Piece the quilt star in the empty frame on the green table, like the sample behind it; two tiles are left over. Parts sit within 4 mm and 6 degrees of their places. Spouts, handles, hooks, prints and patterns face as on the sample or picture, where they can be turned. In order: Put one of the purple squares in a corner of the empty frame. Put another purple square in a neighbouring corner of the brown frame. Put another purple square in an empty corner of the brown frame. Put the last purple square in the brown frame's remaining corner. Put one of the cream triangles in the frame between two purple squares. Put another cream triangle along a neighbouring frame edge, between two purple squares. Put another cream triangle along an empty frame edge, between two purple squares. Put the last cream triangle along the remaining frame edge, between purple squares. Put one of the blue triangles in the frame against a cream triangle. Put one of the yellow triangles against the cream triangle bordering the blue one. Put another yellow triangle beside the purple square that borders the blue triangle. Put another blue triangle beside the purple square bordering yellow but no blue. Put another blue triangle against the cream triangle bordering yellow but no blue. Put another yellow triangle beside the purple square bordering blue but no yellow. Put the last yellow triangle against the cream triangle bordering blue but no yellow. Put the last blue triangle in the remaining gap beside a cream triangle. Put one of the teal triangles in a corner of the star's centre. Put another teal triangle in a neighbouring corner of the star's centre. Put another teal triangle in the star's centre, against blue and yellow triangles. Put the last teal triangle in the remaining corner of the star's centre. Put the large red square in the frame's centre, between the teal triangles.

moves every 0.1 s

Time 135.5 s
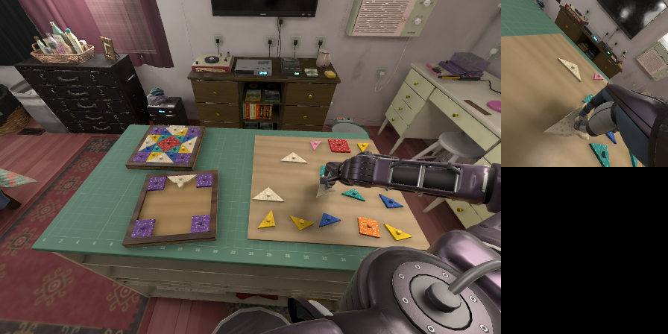C548 R561622353500600501502499600001t512530605i513551606m506537559r492534553l482533548e607551289 E472548

R449486508500485500500
R443494509500485500500
R442498508499486500500
R442500507499486501500
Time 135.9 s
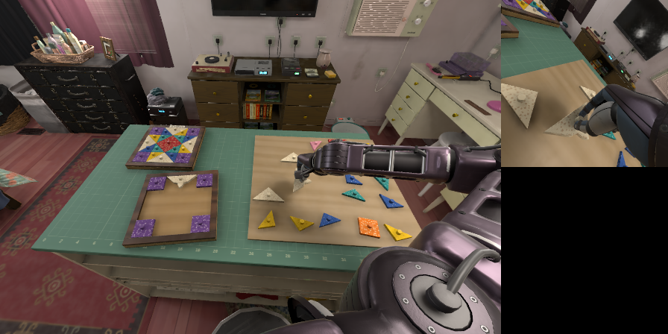C548 R538617355501600500481500598001t512530605i513551606m506537559r492534553l482533548e600553303 E472548

R443501506500487501500e472503538
R443502504500488500500
R442501503500488500500
R442501502500489501500
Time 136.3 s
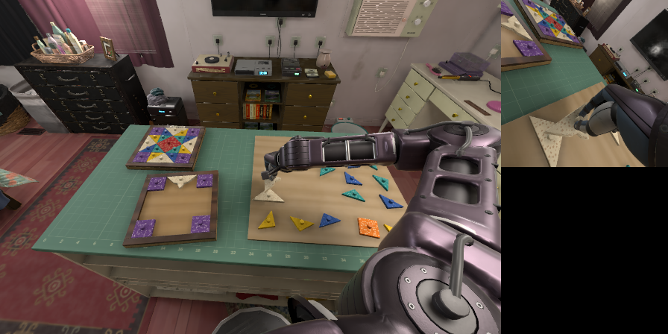C548 R514618356501600500463500593001t512530605i513551606m506537559r492534553l482533548e586555319 E472548

R442501500500491501500
R442501498500492500500e455502529
R442501497500493500500e452501526
R442501496500494501500e449502522
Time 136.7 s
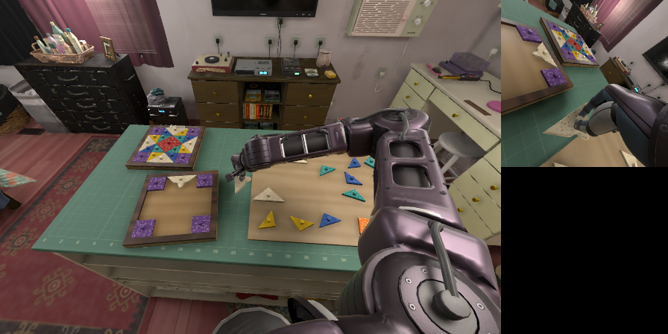C548 R490618355501600500452500588001t512530605i513551606m506537559r492534553l482533548e567556331 E472548

R443501494500495501500
R444501492
R444501491500498500500
R443501490e443504506
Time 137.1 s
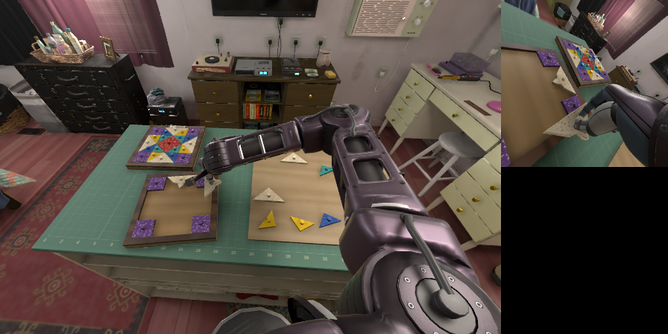C548 R466618351500600500448500585001t512530605i513551606m506537559r492534553l482533548e545559337 E472548

R443501489e443503502
R444501488e444502498
R444502487e444504493
R444503487501501501500e443505488
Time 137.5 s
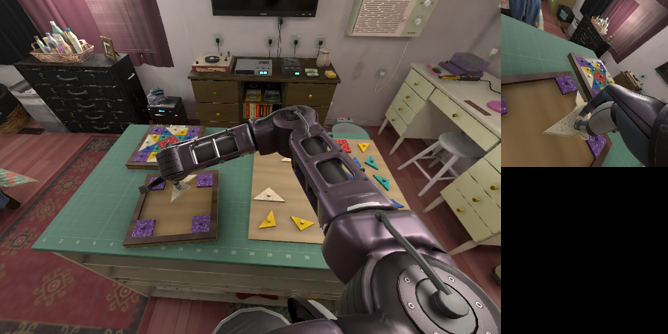C548 R442618346501600500447500585001t512530605i513551606m506537559r492534553l482533548e521560336 E472548

R446505486500502501500e446506484
R454509488500502501500e453508482
R464512491
R478512495
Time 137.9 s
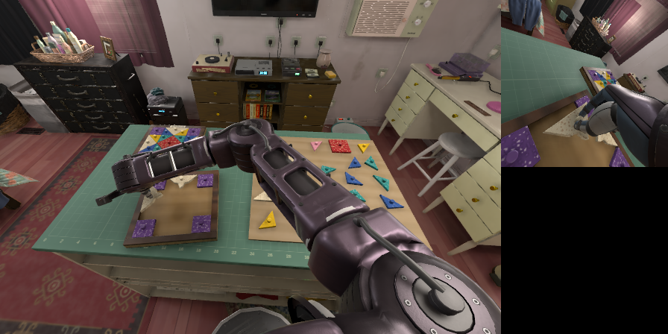C548 R423621340500600500449500586001t512530605i513551606m506537559r492534553l482533548e502563329 E472548

R490511498
R497508501
R499505502
R500503502
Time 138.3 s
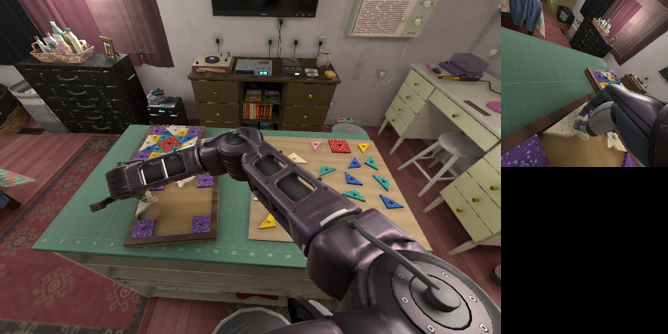C548 R419624340500600500449500586001t512530605i513551606m506537559r492534553l482533548e498566327 E472548

hold
hold
hold
R505503503500495500500
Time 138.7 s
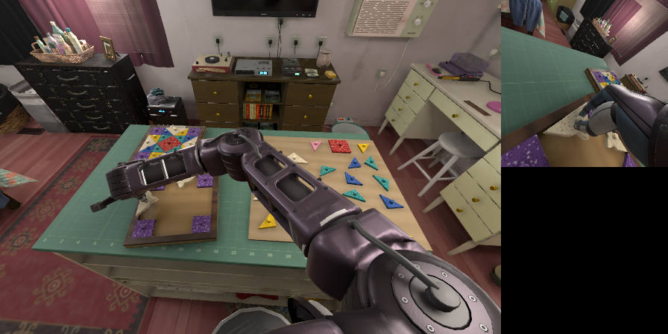C548 R419624340500600500449499586001t512530605i513551606m506537559r492534553l482533548e498566327 E472548

R508506504500489500500
R509508504500487500500
R507508503500489500500
R503509502
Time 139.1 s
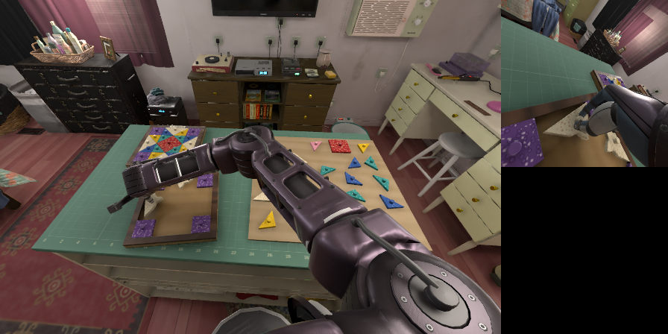C548 R422627340500600501437499577001t512530605i513551606m506537559r492534553l482533548e504567330 E472548

R500509501499500500500
R496507500499506500500
R494505499500511500500
R492503498500514500500
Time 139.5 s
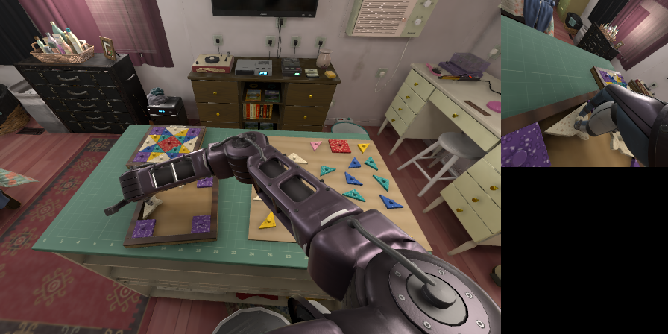C548 R421630340500600500444500583001t512530605i513551606m506537559r492534553l482533548e501569328 E472548

R492502498500515500500e480500489
R495502500500510500500
R498503501
R501504502
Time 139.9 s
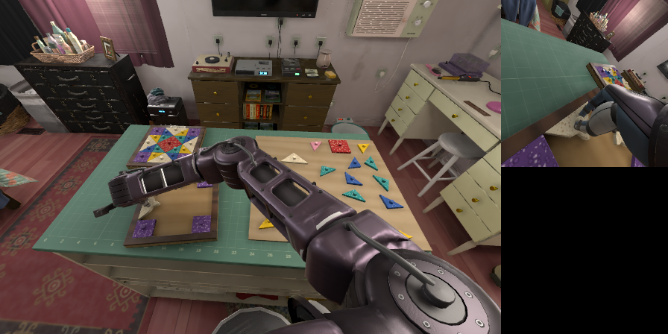C548 R419631339500600500454500589001t512530605i513551606m506537559r492534553l482533548e496569325 E472548

Rt502505499r500501499l501500499
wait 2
R500501501t500503499i500498499
Rt499500500i500500501r500500501l500500501
Rt500498500i500502500
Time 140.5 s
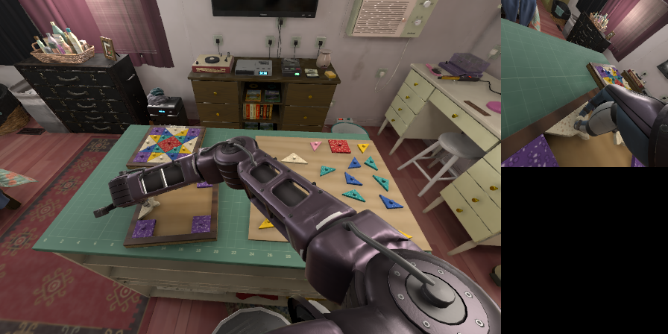C548 R419631339500600500454500589001t512530605i513551606m506537559r492534552l482534547e496569325 E472548

R500501502t500496500i500504500
R500500502t501488499i500510499m500500501
R500498501t500489499i499509499m500500502r500500501l500500501
R502491502t500493499i499504499r500500502
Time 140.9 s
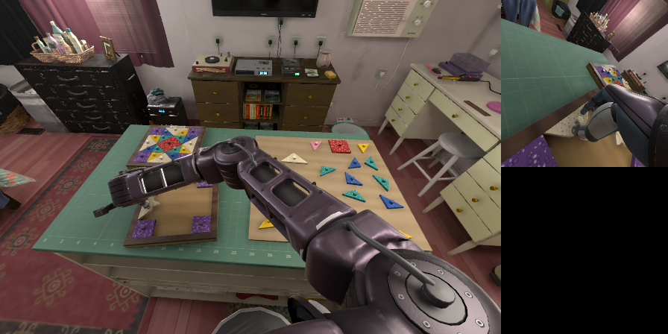C548 R419630339500600500454500589015t513521605i513560606m506537560r492534553l482534548e496569325 E472548

R506484504t500498500m500500502
R519480510500498500500i500499500l500500501
R534481515500496500500r500499501
R546486521500495500500e546486522
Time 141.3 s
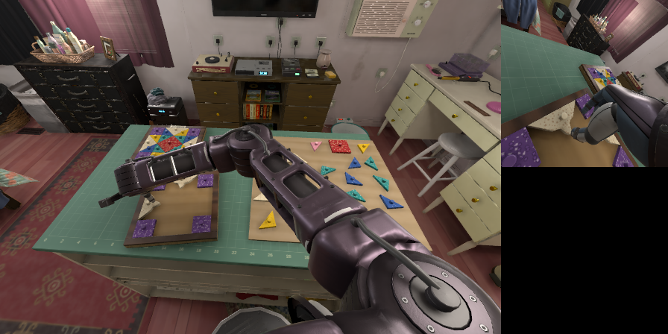C548 R427622343500600501451499587017t513518605i513560605m506537562r492534555l482534550e506565331 E472548

R551493523499496500500l500499500e551487519
R552497523499496499500
R552500523499496499500
R553501524
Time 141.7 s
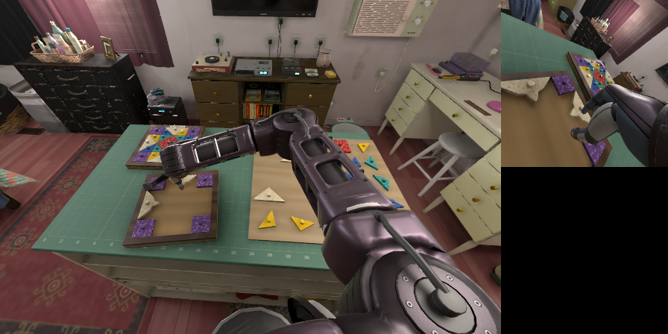C548 R448619352500600501446500584017t513518605i513560605m506537562r492533555l482533550e527561337 E472548

R553501524500499500500e552494501
R553501524e549492498
R552502524e547493495
R553502524499502500500e546494492
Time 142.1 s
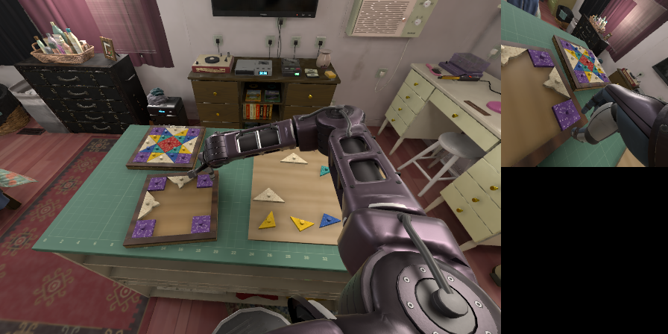C548 R470620361500600501445499584017t513518605i513560605m506537562r492533555l482533550e548559337 E472548

R553501524499504500500
R554501524499505499500
R553502524500506499500
R553501525500508500500
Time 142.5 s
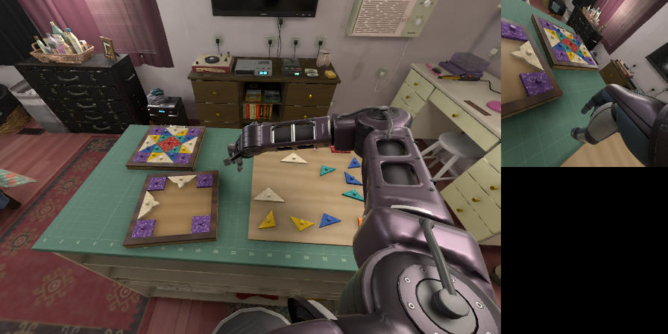C548 R492620371500600500451500587017t513518605i513560605m506537562r492533555l482533550e565557332 E472548

R553501524500509500500e531493485
R554502524500510500500
R553502524500511500500
R553502524499512500500
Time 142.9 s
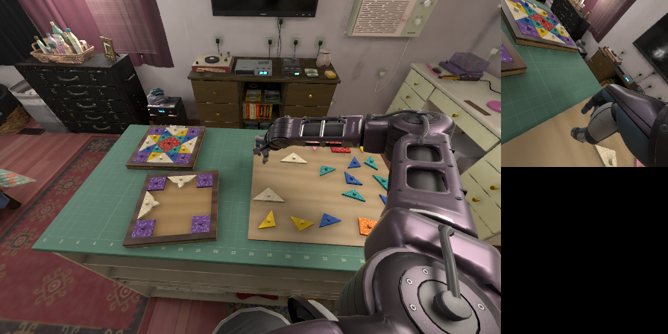C548 R514620380500600500464500593017t513518605i513560605m506537562r492533555l482533550e577555325 E472548

R553503524500512499500
R552506524500513499500
R551509523500514500500
R541514519500511500500
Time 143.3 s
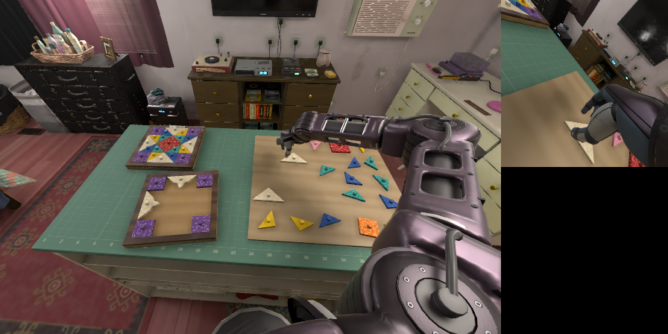C548 R535621390500600500482500598017t513518605i513560605m506537562r492533555l482533550e583556321 E472548

R531518515500508500500
R518516510500505500500
R508512505
R502508502
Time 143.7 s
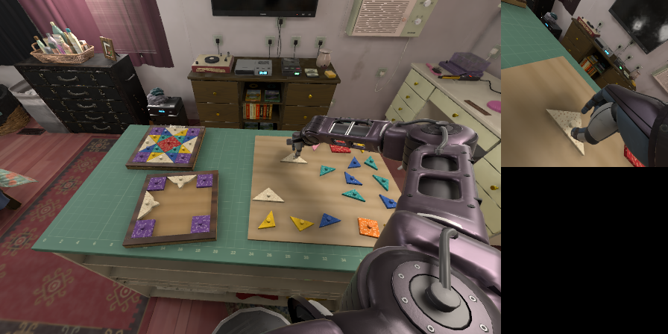C548 R544627393500600500490500599017t513518605i513560605m506537562r492533555l482533550e583557321 E472548

R500505501e501497499
R500503502
hold
hold
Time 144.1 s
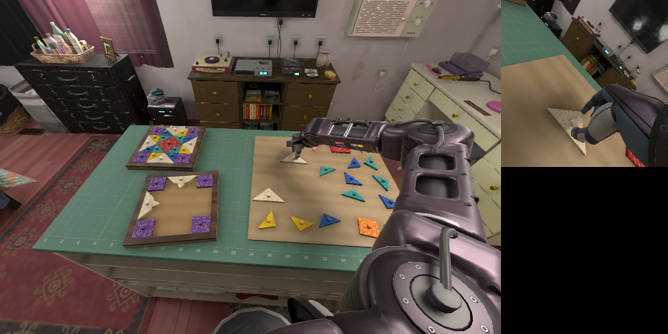C548 R544628393500600500490500599017t513518605i513560605m506537562r492533555l482533550e582557321 E472548

hold
R500507501t500506500i500496500
R500513501
R500513501500500499500t500506500i500496500
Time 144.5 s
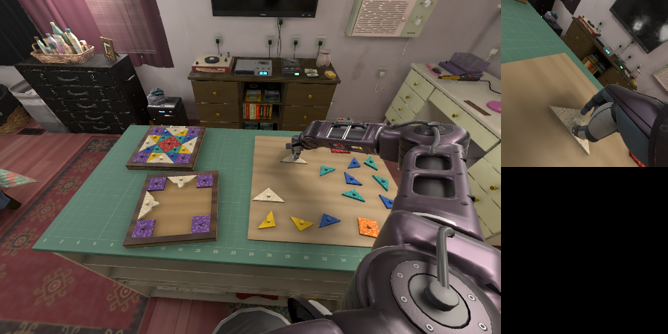C548 R544631393500600500490500599010t513523605i513557605m506537562r492533555l482533550e582558322 E472548

R501510502t500505500i500496500
Rt500505500i500496500
Rt500505500i500495500
R500501501t500505500i501495500
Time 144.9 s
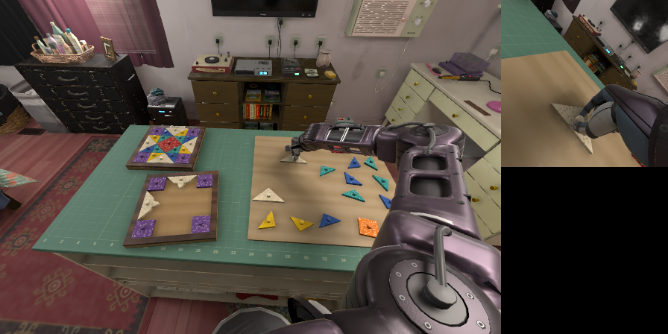C548 R544633393501600500490500599003t513529605i513552605m506537562r492533555l482533550e581559322 E472548

Rt500505500i501495500
Rt500503499i500498499
Rt500503498i500497498m500500499r500501499l501500499
R500501502t501506498i501495498m500500498r500500498
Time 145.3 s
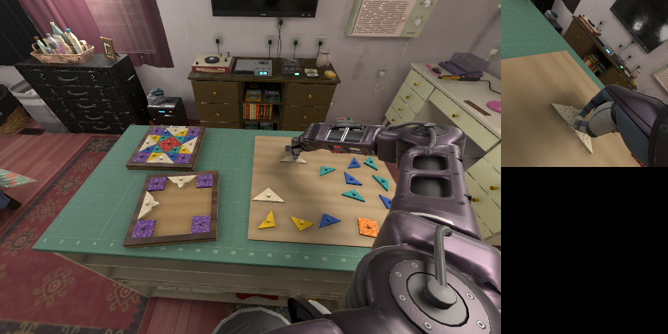C548 R544633393501600500490500599000t512530604i513550605m506537562r492534555l482533549e581559322 E472548

R500498502i501495500r500500498l500501498
R500491502t501505499m500500498r500500498
R500485501500499500500
R494478497500494500500
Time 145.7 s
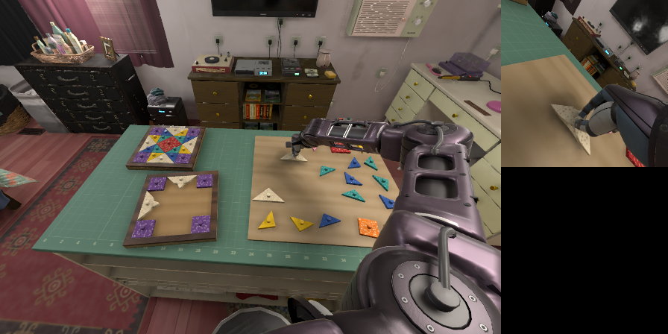C548 R543628393501600500488500599000t513532604i514549606m506537559r492534553l482534547e582558321 E472548

R486475492500488500500
R479479488500484500500
R474487485499482500500
R471493483499481500500
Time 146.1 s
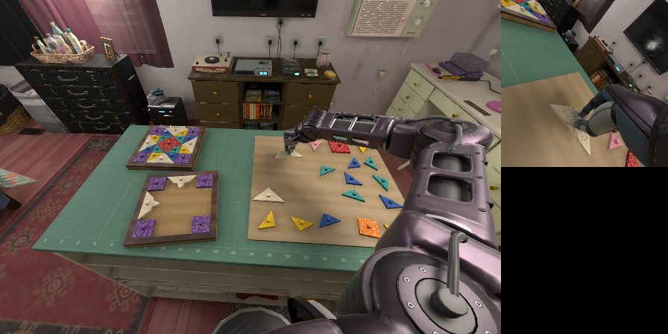C548 R536620388501600500469500595000t513532604i514549606m506537559r492534553l482534547e585555319 E472548

R469496483499480501500
R469498482500480501500
R469499482500480501500e497497503
R470501482500480500500e495495505
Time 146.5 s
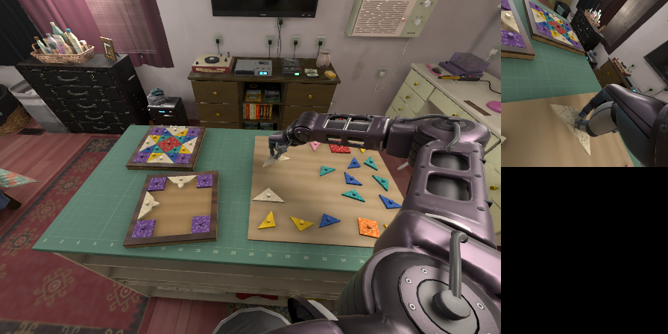C548 R521618379500600501440500580000t513532604i514549606m506537559r492534553l482534547e584555320 E472548

R469501483499480500500
R470502483499481500500
R470501483500481500500
R470501482500481500500
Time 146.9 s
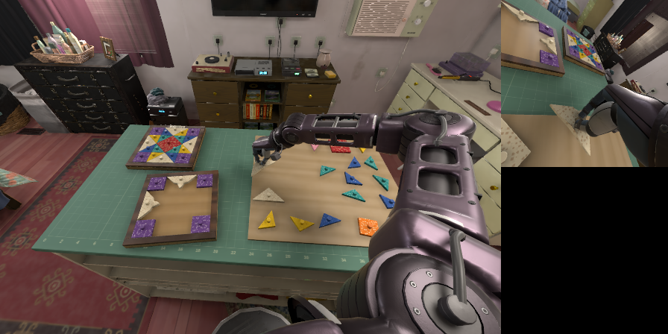C548 R508618371501600501420500560000t513532604i514549606m506537559r492534553l482534547e580553323 E472548

R469501482499480500500
R469502483499480501500
R470502483500481501500
R470501482500481500500
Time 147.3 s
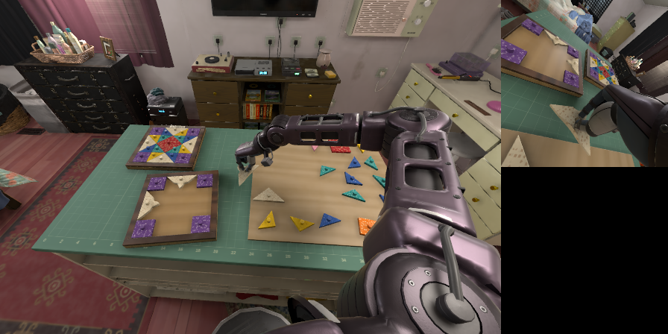C548 R497618364500600501408500539000t513532604i514549606m506537559r492534553l482534547e575554327 E472548

R469501482499480500500
R469501482499480500500e479499511
R469502483500481500500
R470502483500481500500
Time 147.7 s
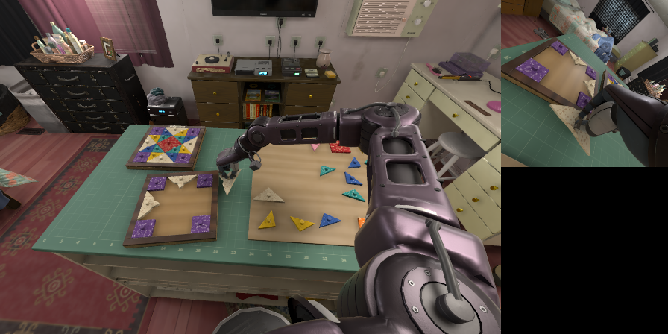C548 R484618356501600501401500512000t513532604i514549606m506537559r492534553l482534547e565555332 E472548

R471503483499481501500
R470504483499480501500
R470506483500481500500
R472509484500483500500
